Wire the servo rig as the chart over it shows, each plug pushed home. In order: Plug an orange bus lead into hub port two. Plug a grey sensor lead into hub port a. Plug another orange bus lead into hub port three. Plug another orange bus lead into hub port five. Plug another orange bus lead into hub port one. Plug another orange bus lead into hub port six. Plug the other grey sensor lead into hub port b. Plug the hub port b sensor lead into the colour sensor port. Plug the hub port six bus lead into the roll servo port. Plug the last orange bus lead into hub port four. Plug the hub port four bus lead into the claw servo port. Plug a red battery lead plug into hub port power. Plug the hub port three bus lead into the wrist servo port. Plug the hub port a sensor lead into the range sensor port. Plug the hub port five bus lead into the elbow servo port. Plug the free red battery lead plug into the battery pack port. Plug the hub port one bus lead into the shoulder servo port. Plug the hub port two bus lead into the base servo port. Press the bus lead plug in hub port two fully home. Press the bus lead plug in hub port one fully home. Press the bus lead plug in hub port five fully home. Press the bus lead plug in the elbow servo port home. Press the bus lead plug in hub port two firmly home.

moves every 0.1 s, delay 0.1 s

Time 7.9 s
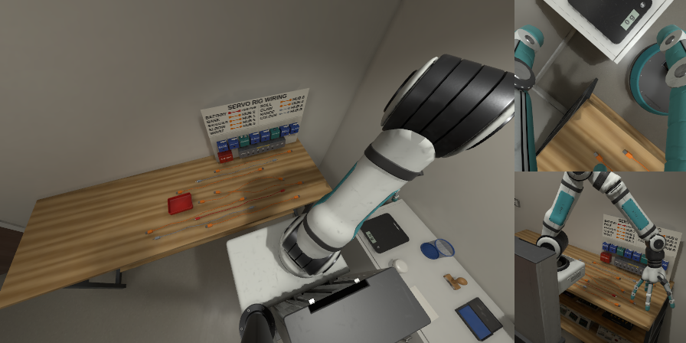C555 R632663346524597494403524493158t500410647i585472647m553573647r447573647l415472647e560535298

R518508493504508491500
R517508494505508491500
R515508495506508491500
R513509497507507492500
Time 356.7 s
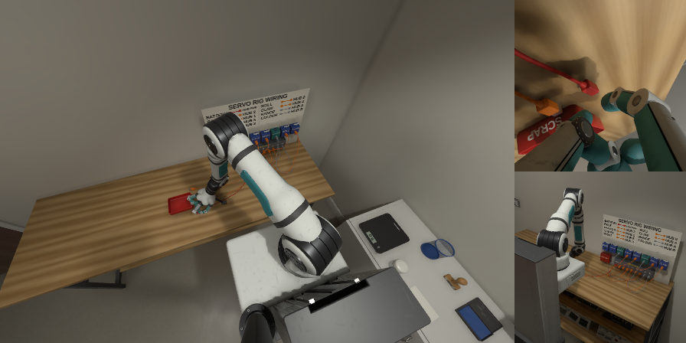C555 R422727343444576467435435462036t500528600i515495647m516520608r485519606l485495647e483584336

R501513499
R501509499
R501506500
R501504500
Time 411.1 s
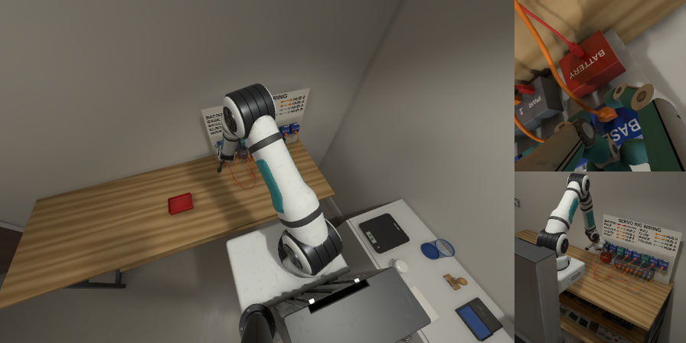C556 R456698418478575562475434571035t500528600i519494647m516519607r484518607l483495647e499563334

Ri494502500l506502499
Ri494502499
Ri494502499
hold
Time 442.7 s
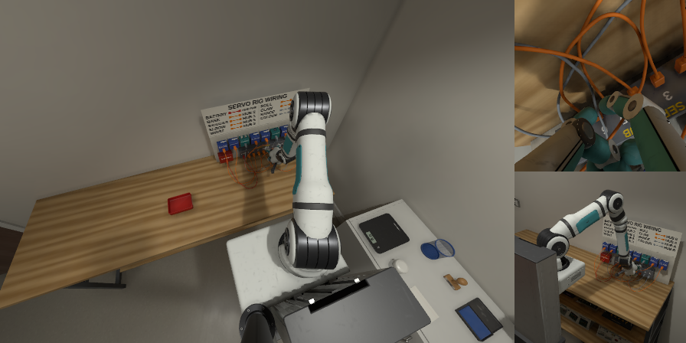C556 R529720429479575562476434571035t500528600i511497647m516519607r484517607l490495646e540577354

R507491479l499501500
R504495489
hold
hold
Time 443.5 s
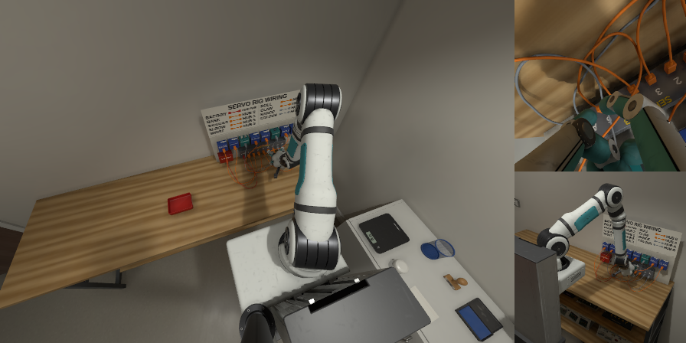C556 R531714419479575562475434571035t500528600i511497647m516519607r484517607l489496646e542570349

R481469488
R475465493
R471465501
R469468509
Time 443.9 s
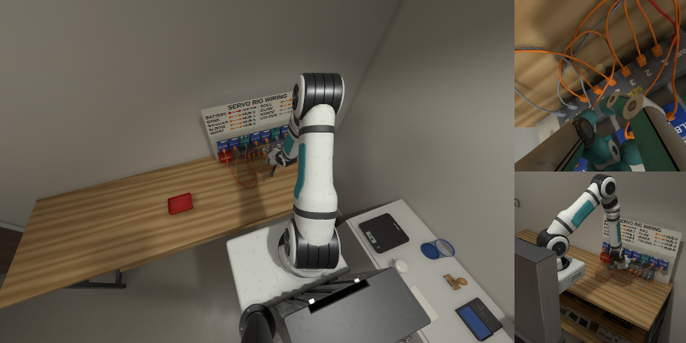C556 R523702415479575562476434571035t500528600i511497647m516519607r484517607l489496646e537559342

R470476516
R473484521
R479494524
R484501523
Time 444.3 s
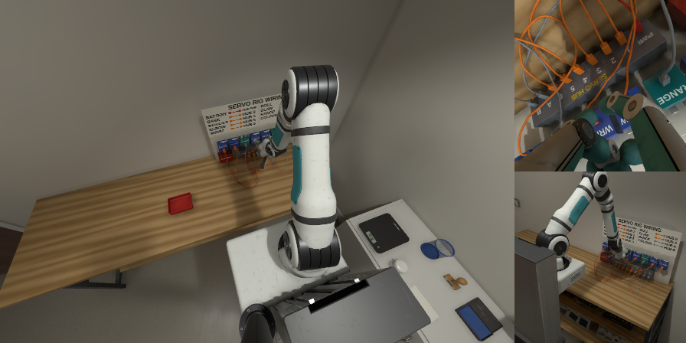C555 R511692421479576562475434571035t500528600i511497647m516519607r484517607l489496646e530554337

R489507519
R493509514
R497508511
R498506508
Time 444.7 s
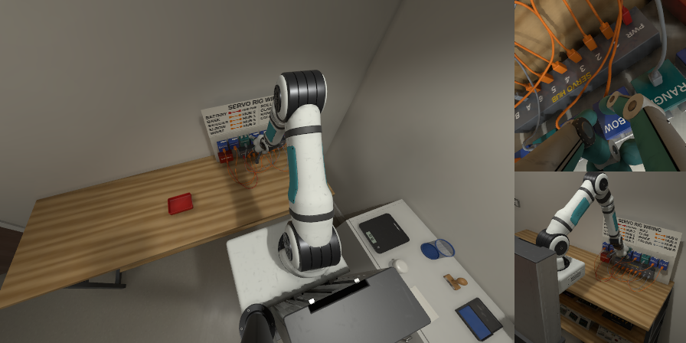C556 R505694430479576562475435572035t500528600i511497647m516519607r484518607l489496646e526558341

R499505505
R499503503
R500501502
hold
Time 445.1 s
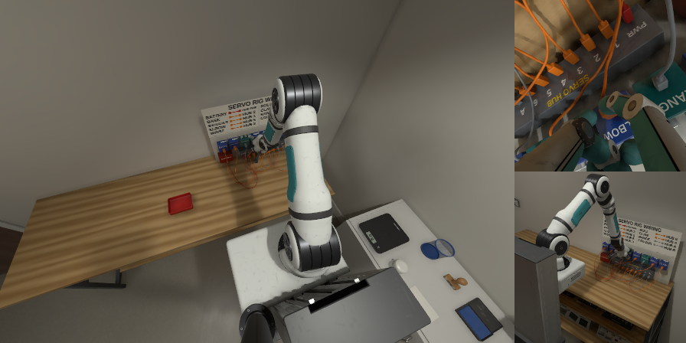C556 R504697433479576562475434571035t500528600i511496647m516519607r484518607l489496646e526561343

hold
hold
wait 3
R502500500
hold
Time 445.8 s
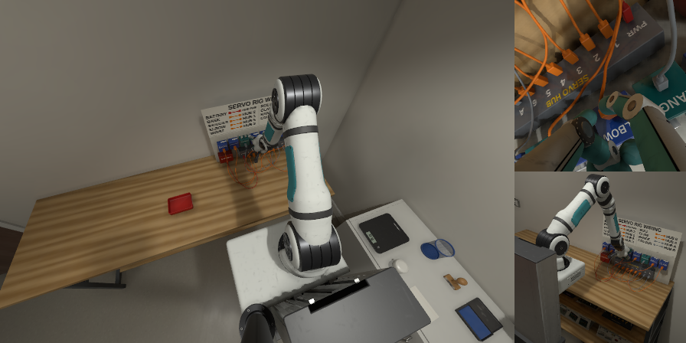C556 R504697433479575562475434571035t500528600i511496647m516519607r484518607l489496646e526562343

hold
hold
R500499500
R500500501
R500500502
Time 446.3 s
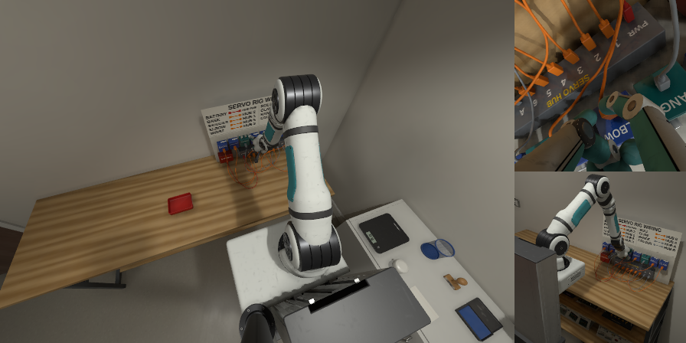C556 R504697433479575562475434571035t500528600i511496647m516519607r484518607l489496646e526562343

R500500502
hold
hold
hold
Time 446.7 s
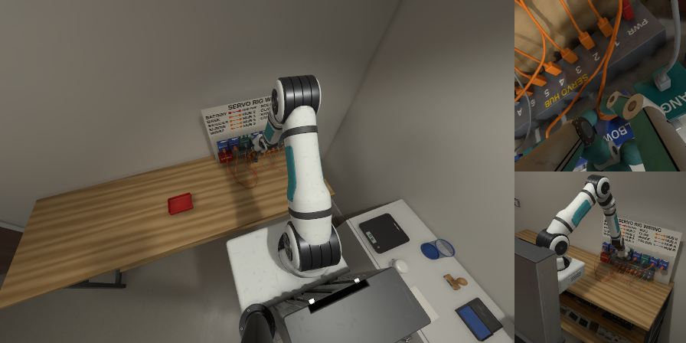C556 R504697434479575562475434571035t500528600i511497647m516519607r484518607l489496646e526562344

Ri497501500l504501500
hold
Rl503501500
hold
Ri498500499
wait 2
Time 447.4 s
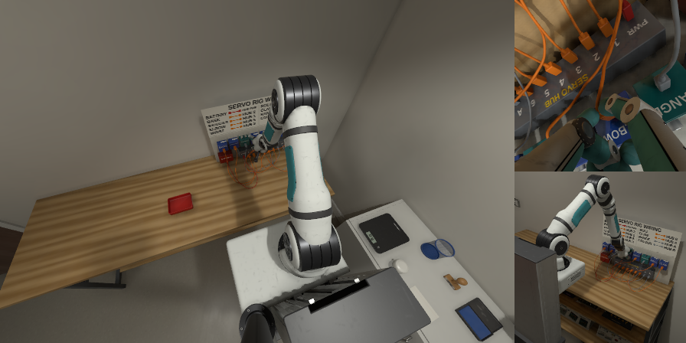C556 R504697434479575562475434571035t500528600i509497647m516519607r484518607l491497647e526562344

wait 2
R500499502
R499499504
R498499506
R498499508i498501499l502502499
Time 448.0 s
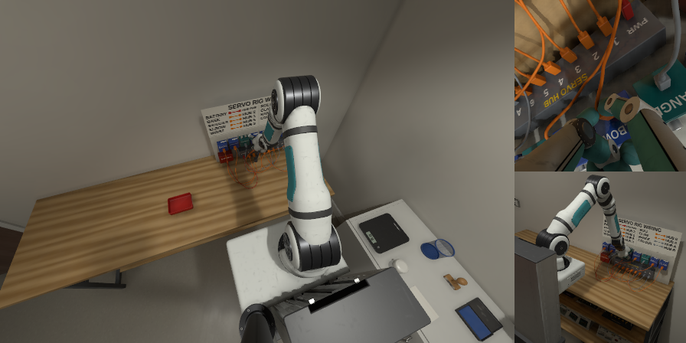C556 R504697435479576562476434571035t500528600i509497647m516519607r484518607l492496647e526563344

R498499508i497502499l503503499
R497498509i496505498l504505498
R497499509i495508497l504508497
R497499510i494511496l505511496
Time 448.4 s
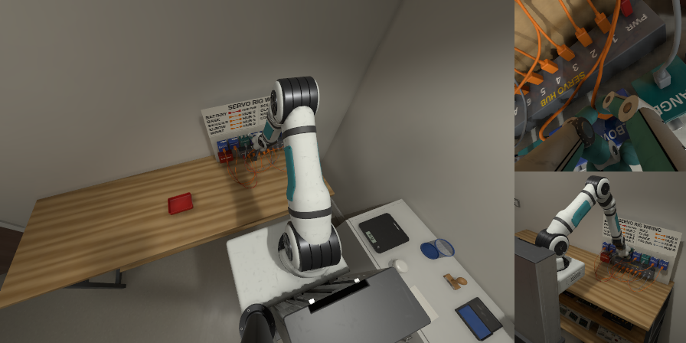C555 R503697437479576562475435572035t500528600i509494647m516519607r484518607l492494648e525564345

R497499510i494512496l506512495
hold
hold
hold
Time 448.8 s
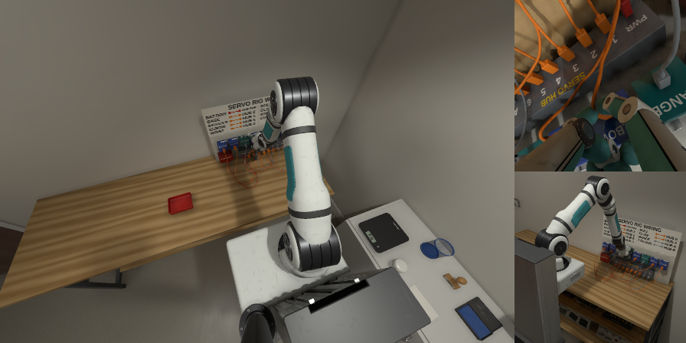C555 R503697438479576561475436572035t500528600i508495648m516519607r484518607l491495647e525564346

R497499509
R498499507
R499499505
R500500503
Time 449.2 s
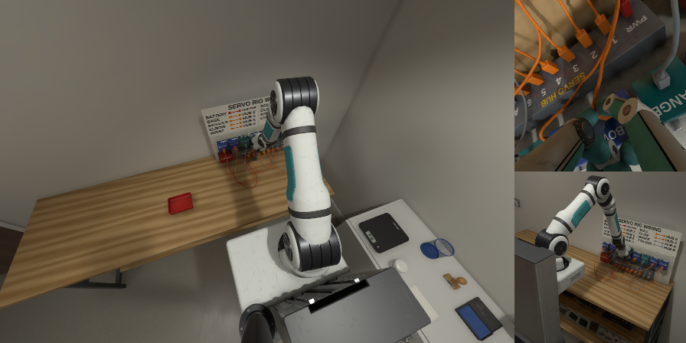C555 R503697437479576561475435572035t500528600i508497647m516519607r484518607l491497647e525564346

R500500502
R500499501
hold
Ri500496499l502496500
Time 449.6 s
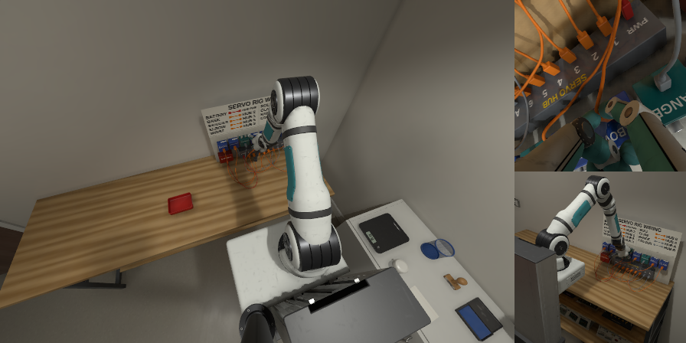C555 R503698436479576562475435572035t500528600i508501647m516519607r484518607l491501647e525563345

Ri500492499l503492499
Ri500490500l504491499
Ri503493500l500494499
Ri503498500l498498500
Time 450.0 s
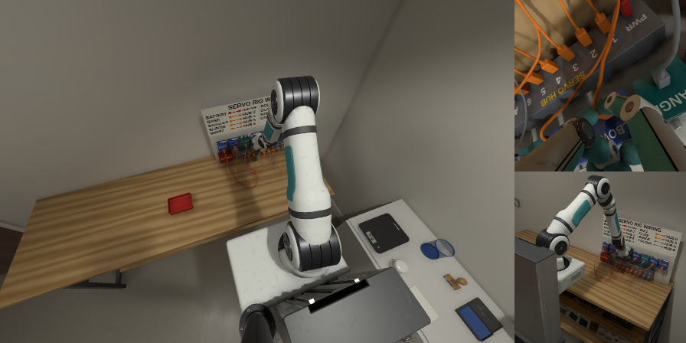C555 R503697436479575562476434571035t500528600i509494647m516519607r484518607l492495647e525563344

Ri504504500l496503500
Ri502507500l495508500
Ri499505500l497507500
Rl500506500
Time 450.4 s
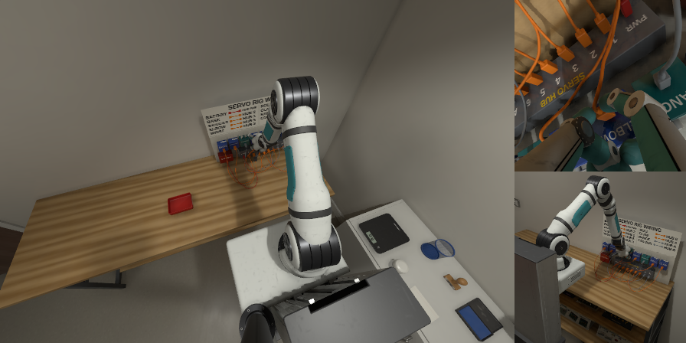C556 R503697436479575562476434571035t500528600i513496647m516519607r484518607l488496647e525563344

Rl504504500
Ri497500499l506501499
Ri495501499l507499499
Ri493501498l509497497
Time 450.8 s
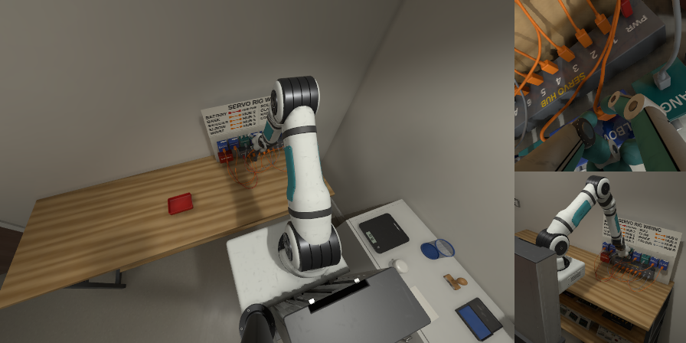C556 R503697436479575562476434571035t500528600i512497647m516519607r484518607l487500648e525563344

Ri493502498l510496496
Ri493502497l508495496
Ri494503496l503497498
hold
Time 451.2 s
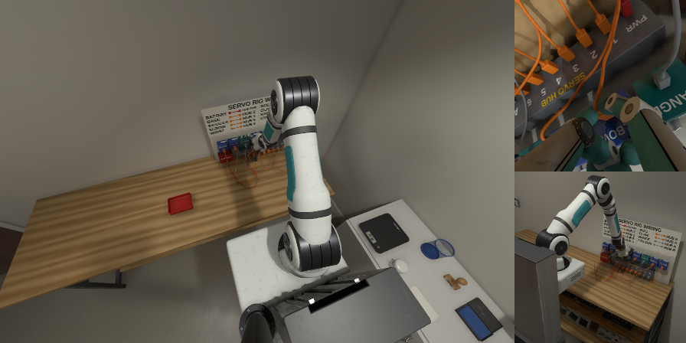C556 R503697436479575562475434571035t500528600i510497648m516519607r484518607l492495648e525563344

R502499498
R503498496
R504497491i502501500l498504500
R505496485i504500501l497508499
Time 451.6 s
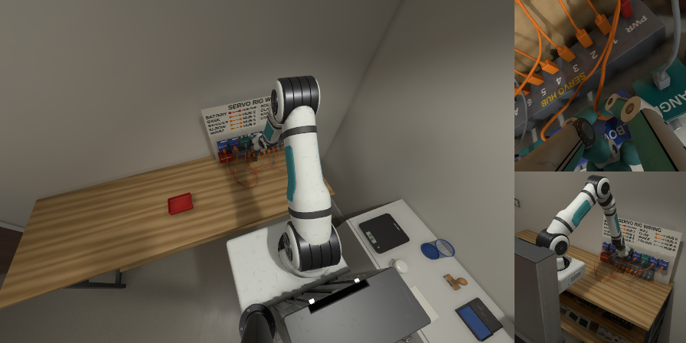C556 R503697435479575562475434571035t500528600i509498646m516519607r484518607l491494647e526563344

R507496479i505498502l497506500
R509499473i502498501l499500500
R510506468i500498500l500496500
R509513467
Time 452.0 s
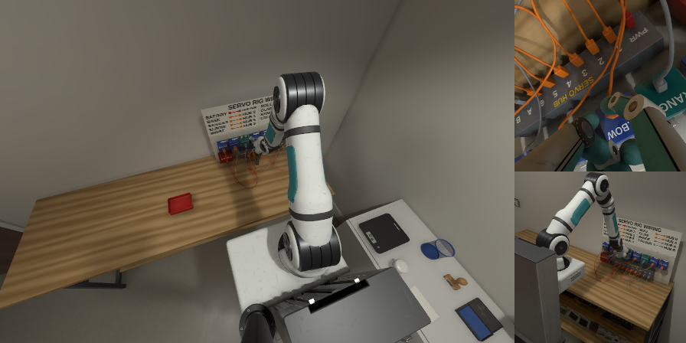C556 R506696427479575562475434571035t500528600i512498647m516519607r484518607l489500647e527559341

R506522470
R503528475
R499532486
R495533498
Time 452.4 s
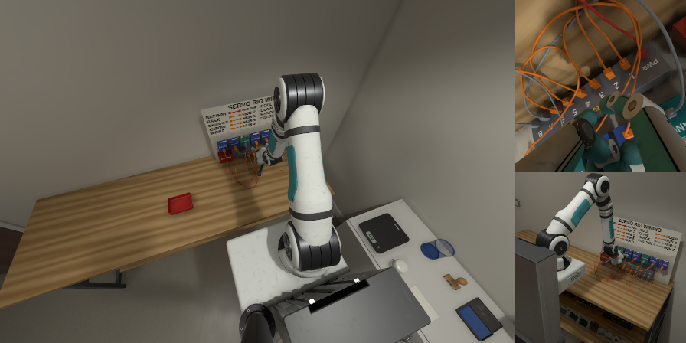C555 R508705415479575562475434571035t500528600i511496647m516519607r484518607l489497647e527561343

R492529510
R492524518
R491518523
R492514524
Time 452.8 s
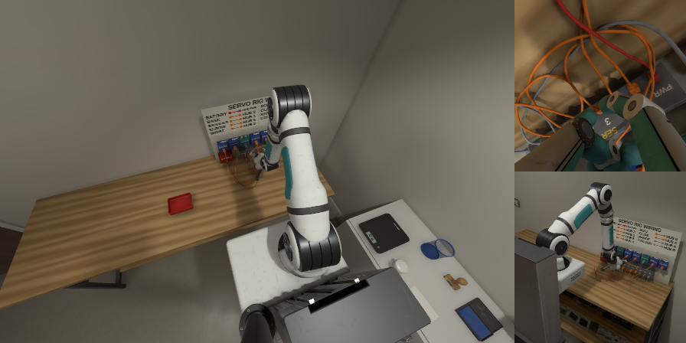C556 R505718418479575562475434571035t500528600i511496647m516519607r484518607l489497647e524573351

R493509523
R494507520
R495504515
R497503510
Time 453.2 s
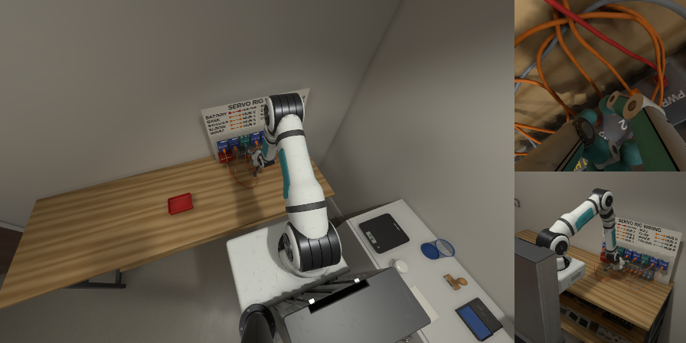C556 R502723428479575562475434571035t500528600i511496647m516519607r484518607l489497647e522580354

R498501507
R499501504
hold
hold
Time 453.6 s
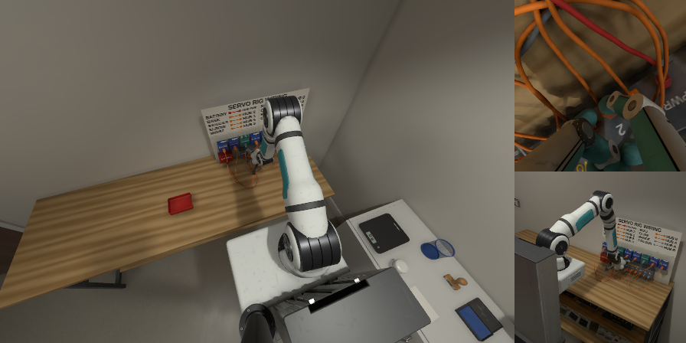C556 R500724432479575562475434571035t500528600i511496647m516519607r484518607l489497647e521583355

hold
Ri498501500l502500500
hold
hold
hold
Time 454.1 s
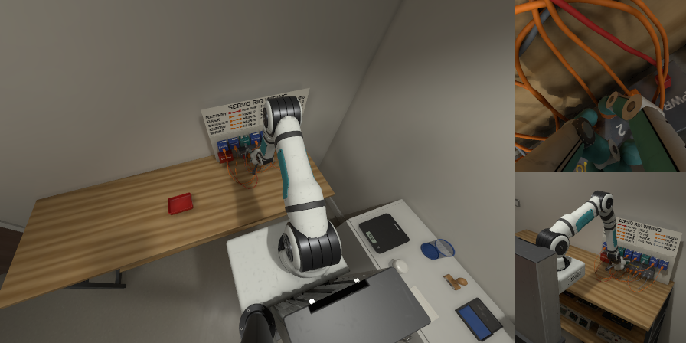C556 R500724432479575562475434571035t500528600i510497647m516519607r484518607l490497647e521583355

hold
hold
hold
hold
hold
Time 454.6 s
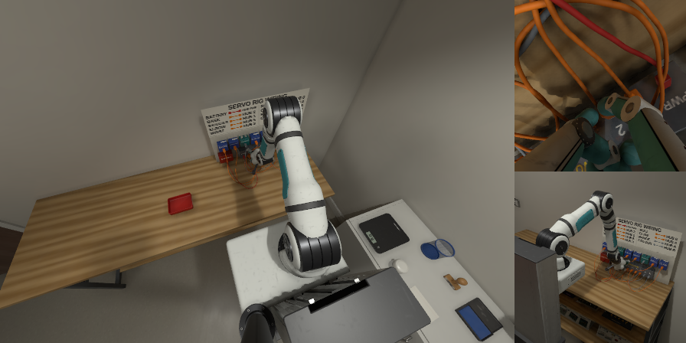C556 R500724432479575562475434571035t500528600i509497647m516519607r484518607l491497647e521583355

R500499502
R499499504
R498500507
R497500509
R497499509
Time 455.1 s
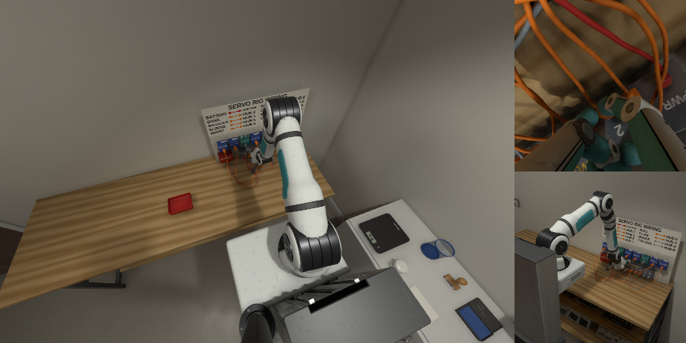C556 R500725434479575562476434571035t500528600i509497647m516519607r484518607l491497647e521583355

R498498509i501501499
R497498510i501504499l499504500
R497498510i501507498l498507500
Ri501510499l498510500
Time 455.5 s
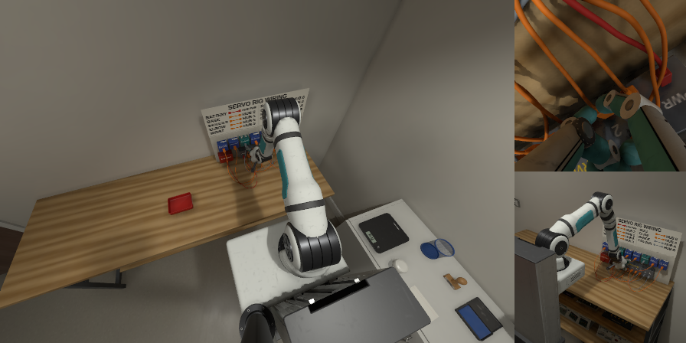C555 R499725436479576562475435572035t500528600i510493646m516519607r484518607l491493647e520584357

Ri499510499
Ri498511499
hold
hold
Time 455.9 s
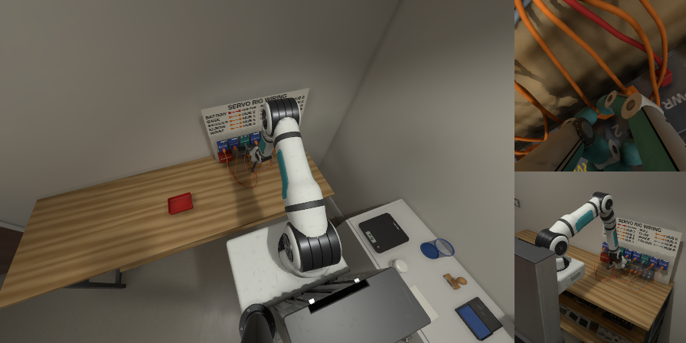C555 R499724436479576561475435572035t500528600i509495646m516519607r484518607l491495647e520584357

R498499508
R499499507
R499499504
R500499502
R500498501
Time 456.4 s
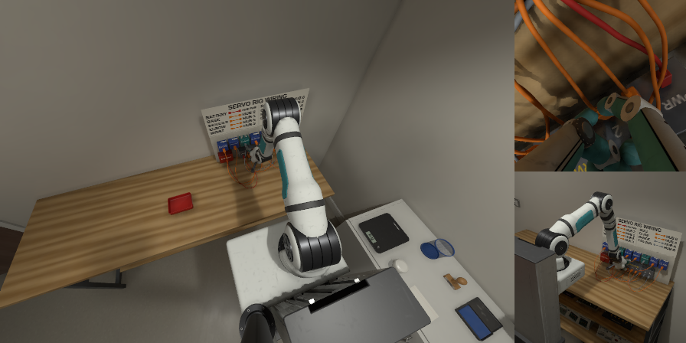C555 R499725436479576561475435572035t500528600i509497647m516519607r484518607l490497647e520584356

R501498501i501498500l500498500
R500498501i501496501l501496500
R500498501i502494501l501494500
Ri502495501
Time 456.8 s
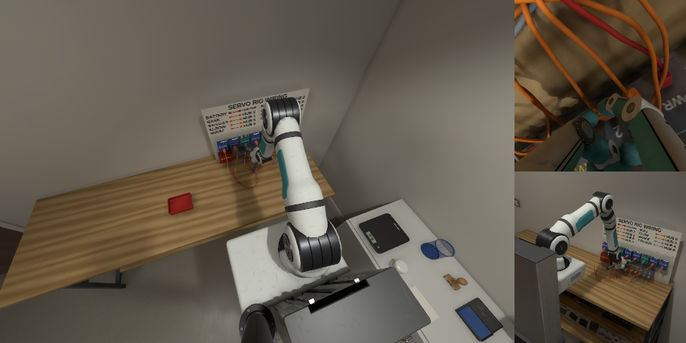C556 R499725435479576562475435572035t500528600i509497647m516519607r484518607l490497647e521584356

Ri502497501l501498499
Ri503501500l498501499
Ri501503499l495503500
Ri500503499l493505500
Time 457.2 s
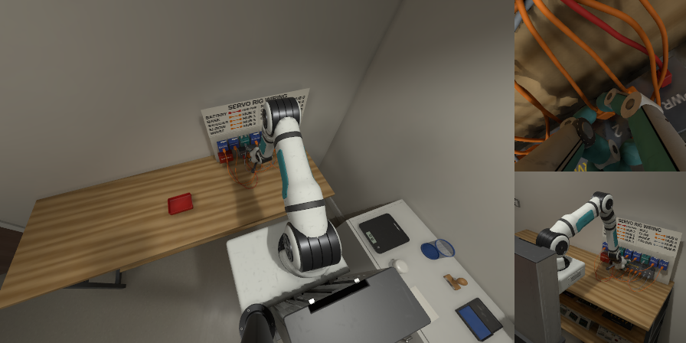C556 R499725435479575562475434571035t500528600i511493648m516519607r484518607l491494647e521584356

Rl498503500
Rl501500500
hold
Rl502499500
hold
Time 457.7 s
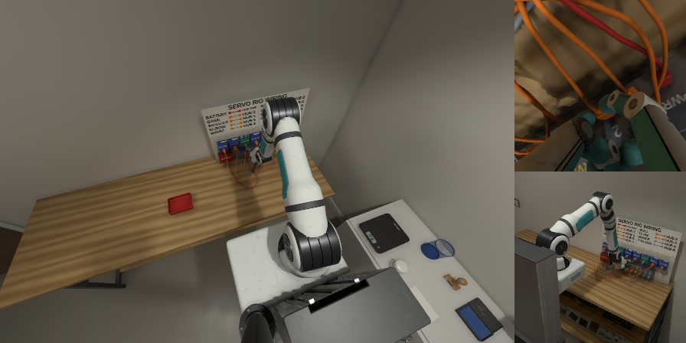C556 R499725435479575562475434571035t500528600i512496647m516519607r484518607l487497647e521584356

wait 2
R501499498
R502498496
R504496492
R505495488
R507493482
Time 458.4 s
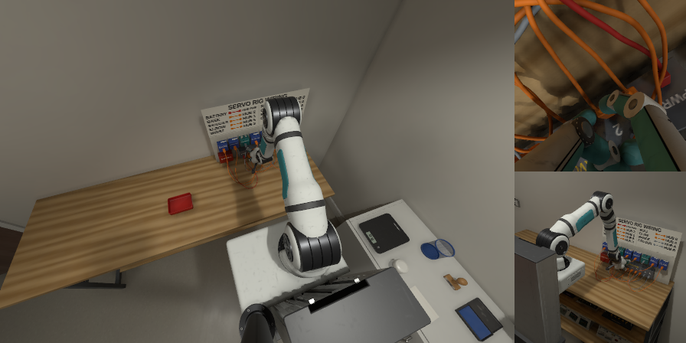C556 R500724433479575562475434571035t500528600i512496647m516519607r484518607l488497646e521583355

R509492476
R511488471
R512485466
R510480463
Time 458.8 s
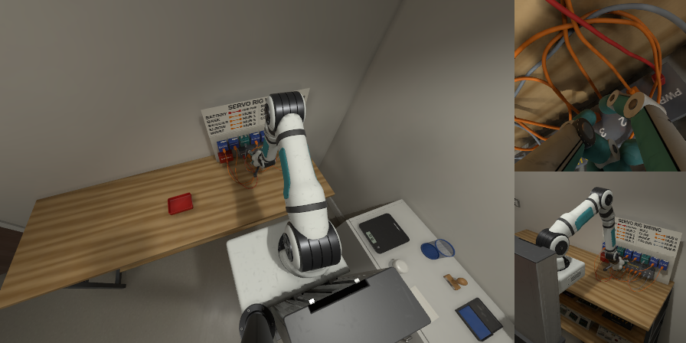C556 R503721424479575562476434571035t500528600i512496647m516519607r484518607l488497646e523577352

R507476463
R500469464
R492463467
R483459472
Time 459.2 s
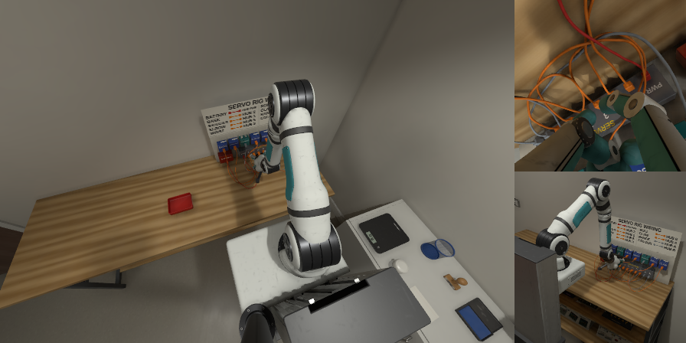C556 R505710408479575562476434571035t500528600i512496647m516519607r484518607l488497646e524564345

R476459478
R469462485
R464466491
R460470496
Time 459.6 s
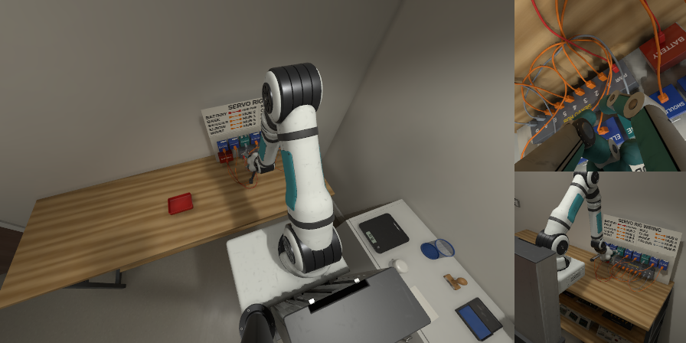C555 R496693399479575562476434571035t500528600i512496647m516519607r484518607l488497646e519550330

R458472499
R461476500
R467479501
R478485500
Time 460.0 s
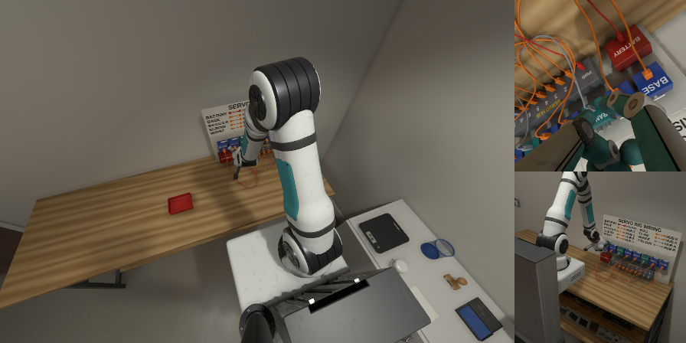C555 R478682398479575562475434571035t500528600i512496647m516519607r484518607l488497646e514544319

R486489501
R494495500
hold
hold
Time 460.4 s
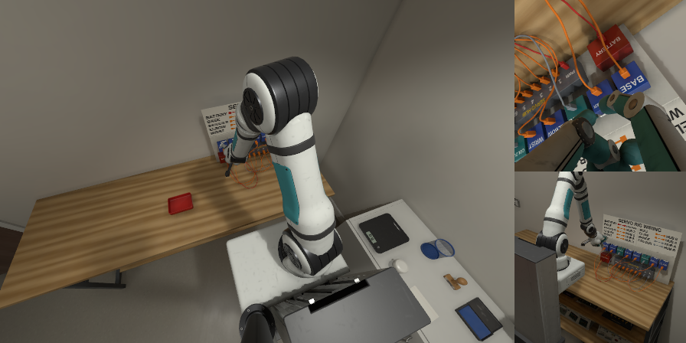C555 R471678399479575562475434571035t500528600i512496647m516519607r484518607l488497646e512543316

hold
hold
R504499495
R508498490499501500500
R513497483499502500500
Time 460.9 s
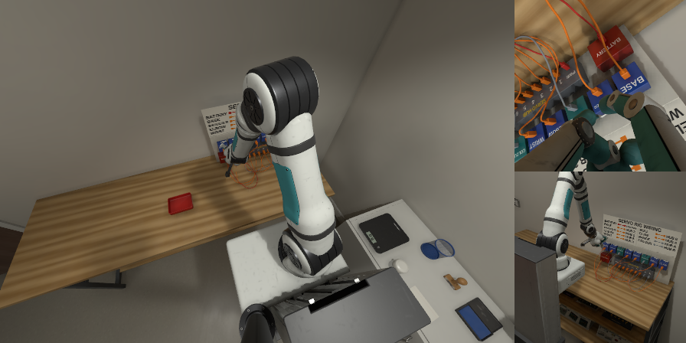C555 R472678397479576562476434571035t500528600i512496647m516519607r484518607l488497646e512542315

R517497477499503500500
R521498471498504500500
R524498467497504499500
R523497469498504499500
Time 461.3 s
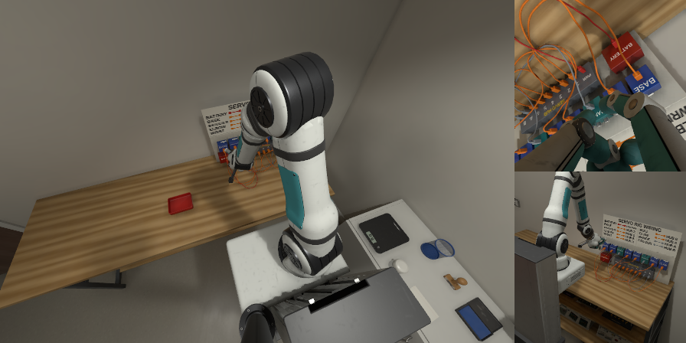C555 R479677387482577561479436574035t500528600i512496647m516519607r484518607l488497646e515539310

R520497474498504500500
R514499481
R510500487499501499500
hold
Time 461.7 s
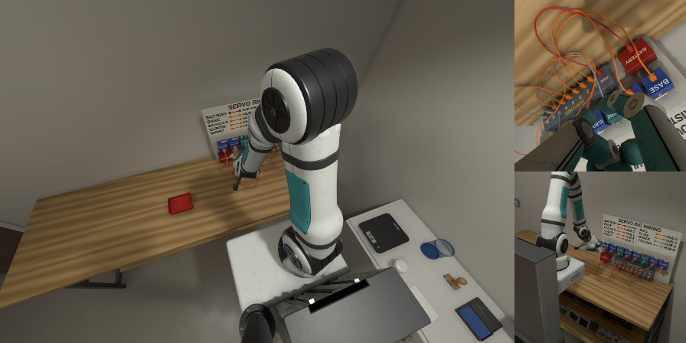C555 R486676378485579560482438576035t500528600i512496647m516519607r484518607l488497646e519535304

R503499498
hold
hold
Rt500499502m500500501r500500501
Rt500490517i511497504m502503511r498503511l490496504
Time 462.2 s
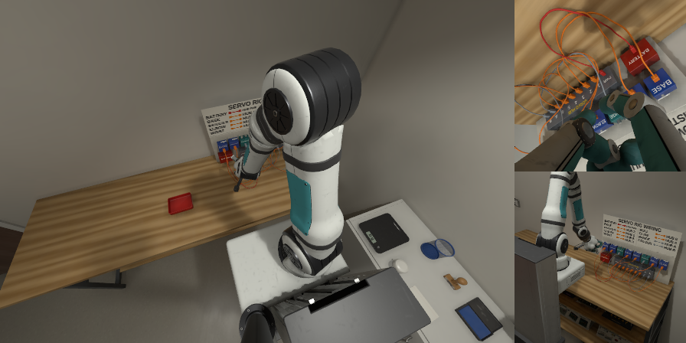C555 R487676376486579560481439577035t500528600i512496647m516519607r484518607l488497646e520535302

Rt500460543i535489508m512517532r488517532l466488508
Rt500418549i559481504m527539539r473540539l445482505
Rt500400529i559481497m533548527r467549527l443482499
Rt500423506i544486492m524535509r476537509l455485492
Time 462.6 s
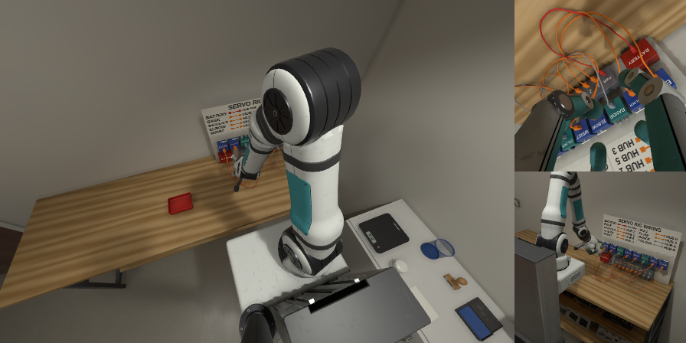C555 R487676377486579560481439577075t500472650i552483655m533544645r467542645l450484655e520535302

Rt500457493m513519499r487520499
Rt500483495m505508498r494509498
hold
Rr499502500
